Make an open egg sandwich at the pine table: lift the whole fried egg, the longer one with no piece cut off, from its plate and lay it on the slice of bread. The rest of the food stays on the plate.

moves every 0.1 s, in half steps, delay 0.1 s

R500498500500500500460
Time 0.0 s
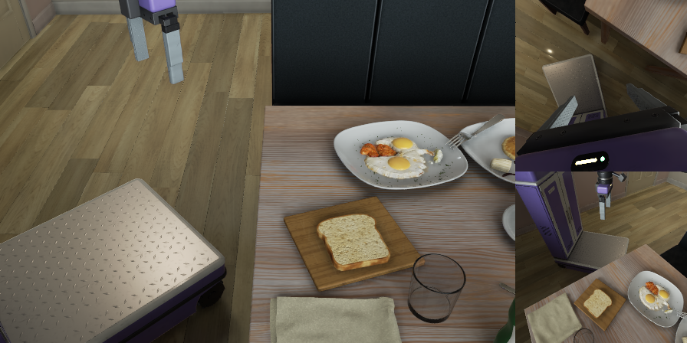C538 R448608459500600500564500423110e507546519

R506500499500502500460
R514502498500504497460
R533504495502510494460
R555508488501518491465
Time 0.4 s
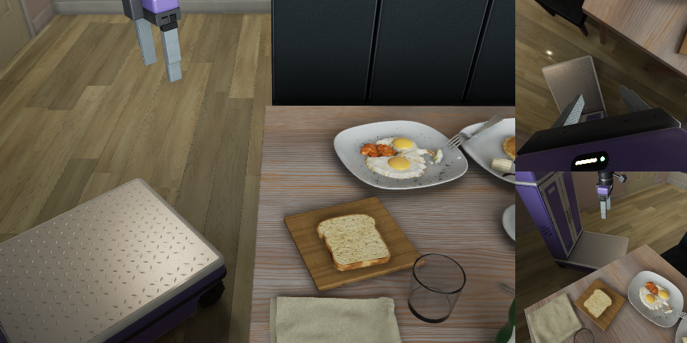C538 R450609459501600500562499422068e508546520

R575514485500524490500
R590518481501528488500
R597518478503532485500
R600518478502532484500
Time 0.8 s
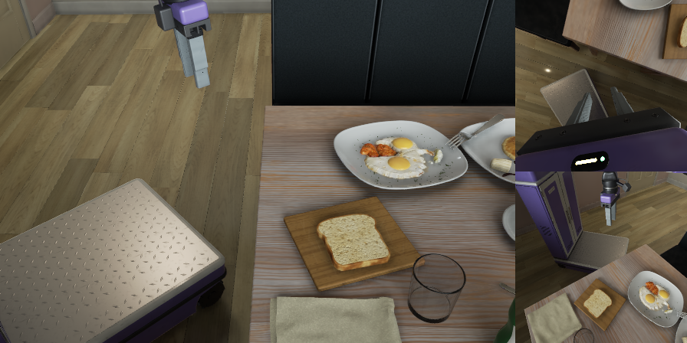C538 R468612455509600501546497411044e508548525

R600518478502532484500
R600518478502532484500
R600516478501532486500
R600516478501532486500
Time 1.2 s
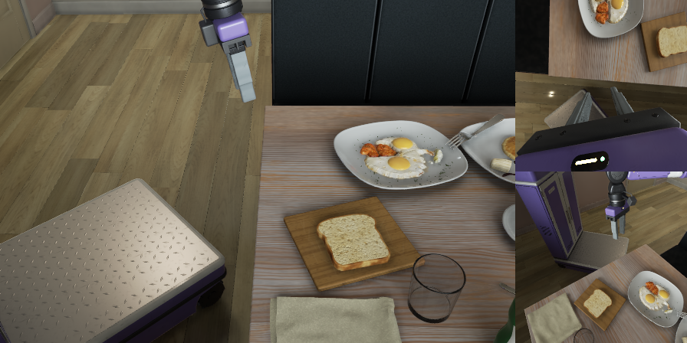C538 R490617450520598499522494403044e509550529

R599518475502532484500
R599518475502532484500
R598516477501532486500
R598516477499532484500e501514513
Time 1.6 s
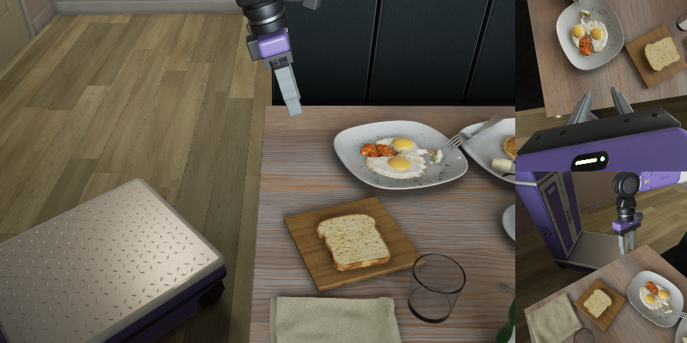C538 R512622445529596495497495400044e509551532

R598518477500532483500e501518506
R595520474502530484500
R584524476501524488500
R570530481497514493500
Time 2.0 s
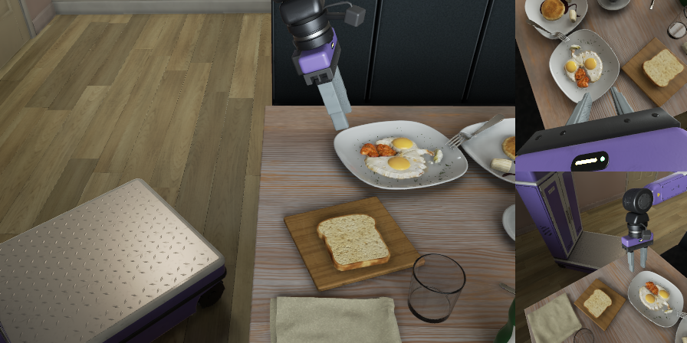C538 R534627439537592488474498403044e509554532

R559536486498506496500
R552542486
R544546487
R537548490
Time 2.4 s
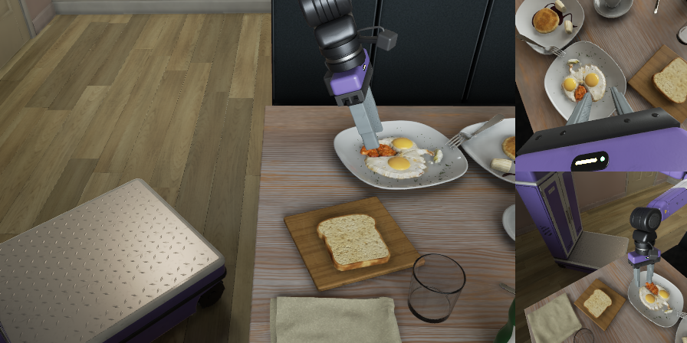C538 R547636436538592486470498405044e509559530

R527542493
R515528496
R507512497
R503502500
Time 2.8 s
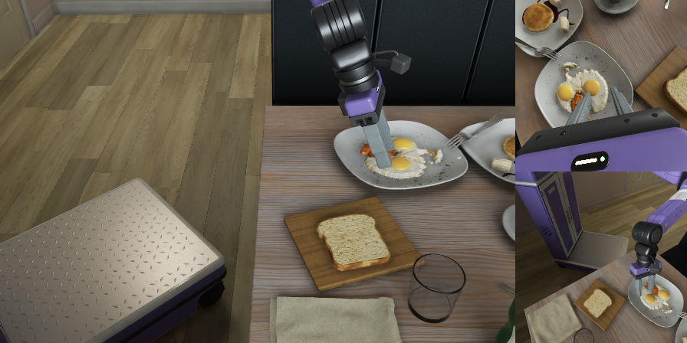C538 R553644435538591486470498405044e509565526

hold
hold
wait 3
R497494500
R497492500
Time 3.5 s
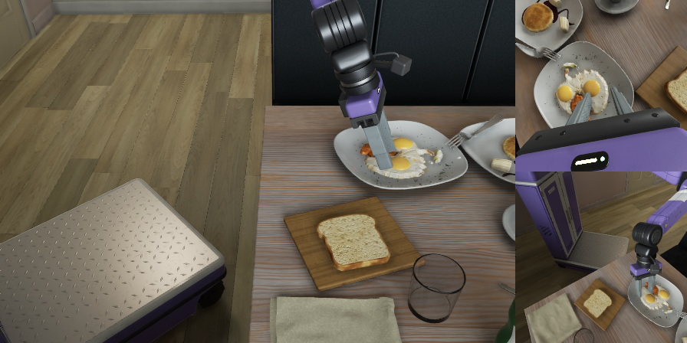C538 R553645435538591486470498405044e509565526

hold
hold
hold
R498504503
R496512509500498500500
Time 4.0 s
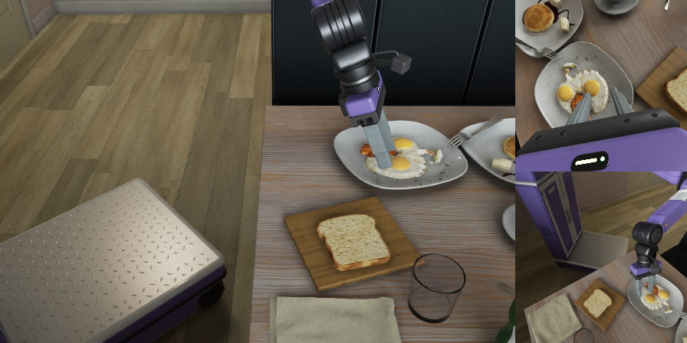C538 R553644435538591486470498405044e509565526

R495514511
R496512509
R496510505
R499506502
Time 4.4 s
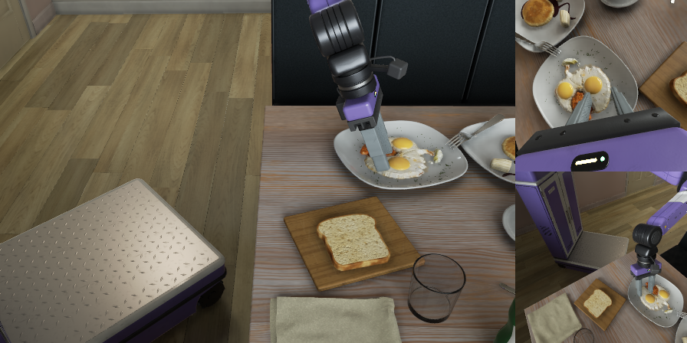C538 R552648437538591486471498404044e509567528

R497504500
R497502500
R500500500
R500500500
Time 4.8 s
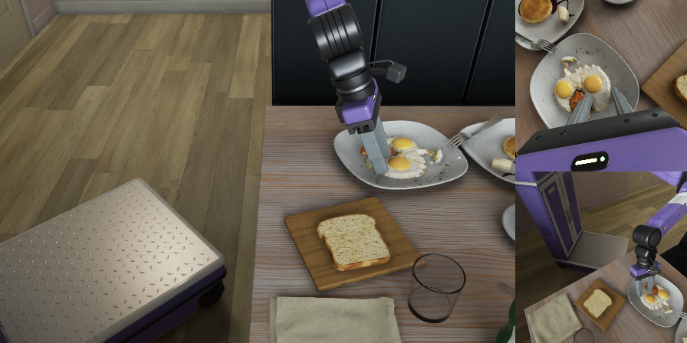C538 R552649437538591486471498404044e509567528

hold
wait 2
R499500502
R499504502
R500504500
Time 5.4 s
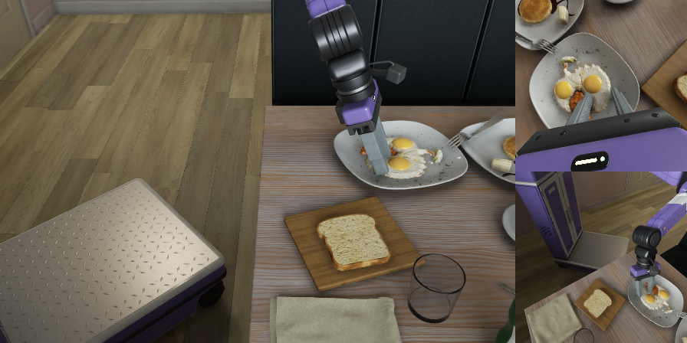C538 R552650437538591486471498404044e509568528

hold
hold
R497502500500500500494
R497502500500500500465
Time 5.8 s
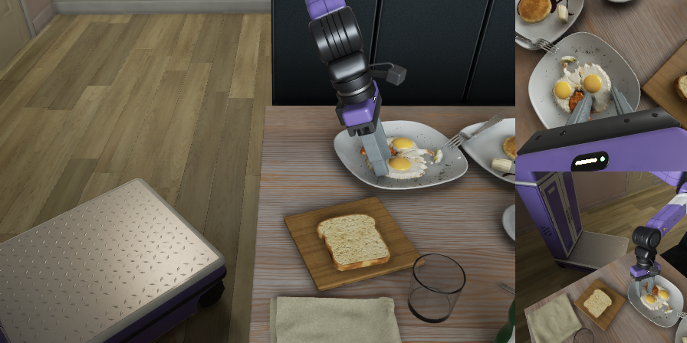C538 R552650437538591486471498404044e509568527

hold
hold
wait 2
R497498500
R497494500
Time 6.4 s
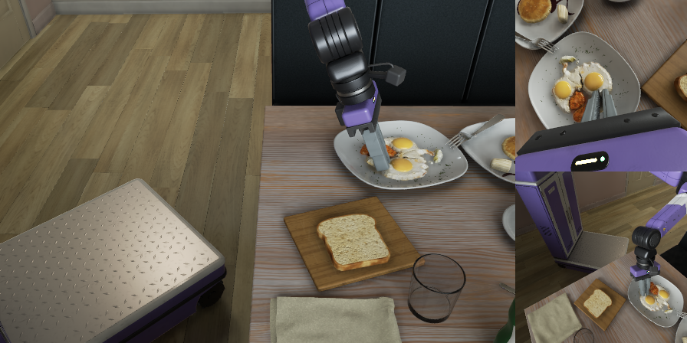C538 R552650437538591486471498404009e509568527

R500494500
hold
hold
hold
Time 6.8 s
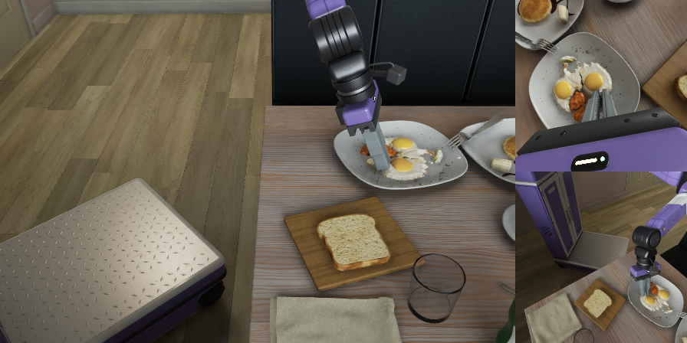C538 R552650437538591486471498404009e509568527

R497488500
R497478500
R498460499
R497444498
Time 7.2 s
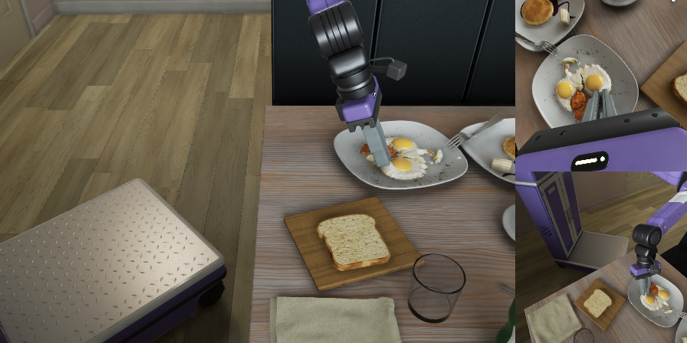C538 R552647437538591486471498404009e509567528

R492432494
R487424488
R477428474
R467442464500496500500
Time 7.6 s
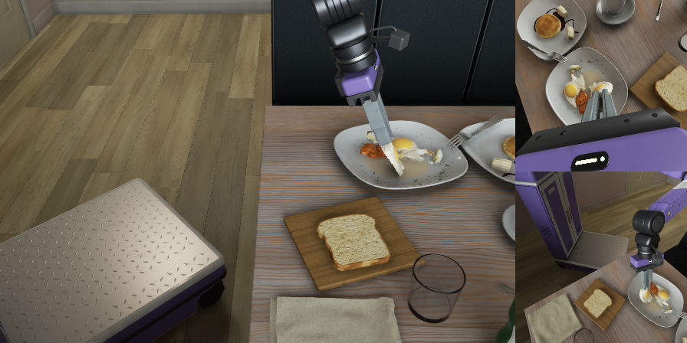C538 R550632435538591486471498404009e509558528

R463462459496484499500
R463478459491472499500
R462490458490466497500
R461494455491466496500
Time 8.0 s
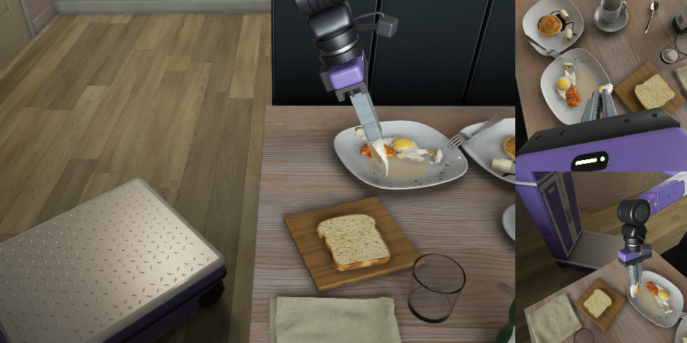C538 R542625426541591488485494401009e508554520

R463498456491466496500
R463500456490466497500e488518442
R465500455490466497500
R467502454490466497500
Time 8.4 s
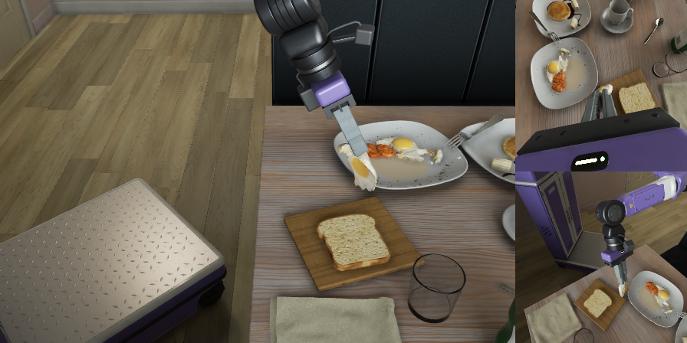C538 R534625416545589493511487402009e506556507

R471508452490466497500
R476512451490466497500
R485516450491466496500
R490520449491466496500
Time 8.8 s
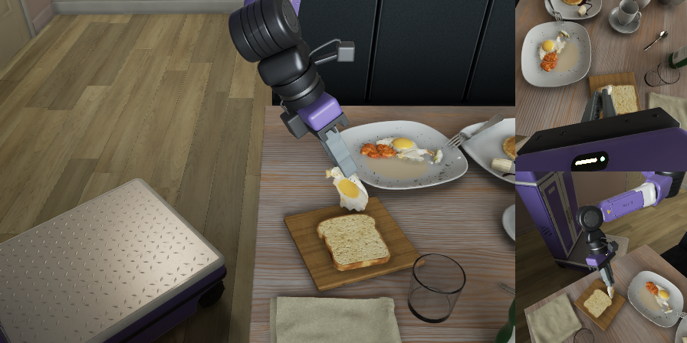C538 R528628405548588499536479409009e501559492

R492522450492474497500
R493520451494482498500
R495522449
R495522452
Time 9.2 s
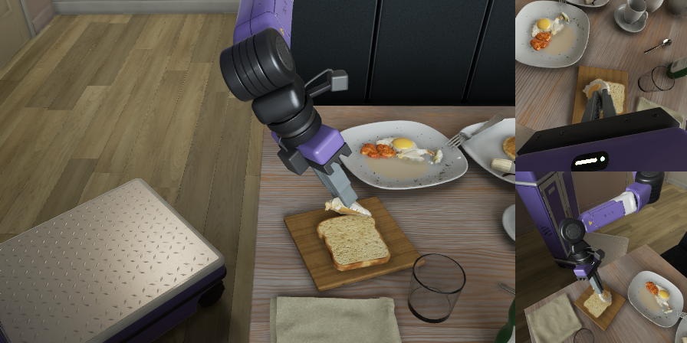C538 R527634393549587504552474419009e492564477

R496522460
R495522467
R495524472
R498524476
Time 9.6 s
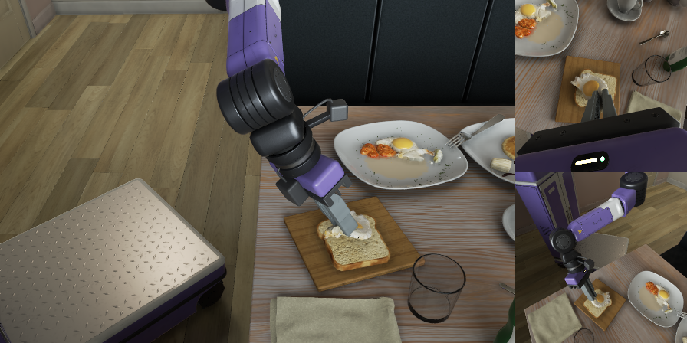C538 R526640385549587504552474418009e483567467

R497520483
R498512489
R498504496
hold
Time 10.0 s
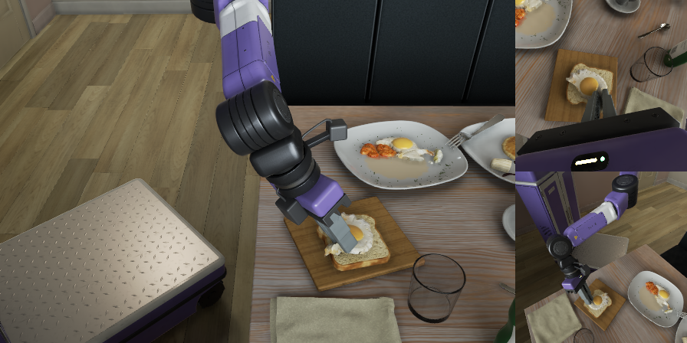C538 R526644381549587503552474418009e478570462

hold
hold
R500496500500498500533
hold
R497496500
